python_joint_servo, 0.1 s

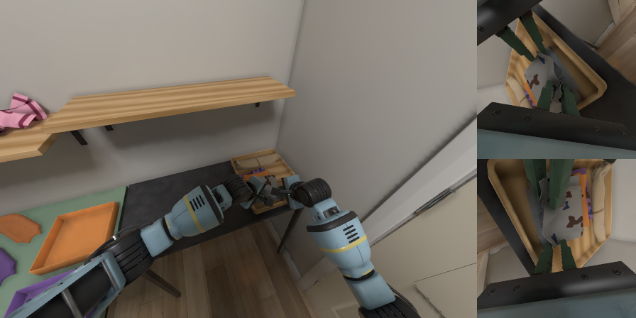R joints 42 14 -19 102 16 -76 -83, 583 -179 54, 60 18 -78, 75 21 63, 17. L joints 68 6 -62 79 32 -57 -76, 572 -93 49, 46 -48 -75, -51 55 -66, 18. Torso joints 439. Base. Head 0 42. Camera 180 0 597, 74 0 -67, 0 -100 0
right.servo_j([0.733, 0.246, -0.338, 1.773, 0.288, -1.320, -1.446])
right.gripper.move(0.017)
left.servo_j([1.185, 0.098, -1.084, 1.382, 0.556, -0.998, -1.327])
left.gripper.move(0.018)
torso.move(0.439)
base.move(0.000, 0.000, 0.000)
head.move(0.001, 0.733)

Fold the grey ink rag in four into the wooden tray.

right.servo_j([0.732, 0.248, -0.338, 1.781, 0.289, -1.325, -1.445])
left.servo_j([1.185, 0.103, -1.083, 1.392, 0.555, -1.004, -1.324])
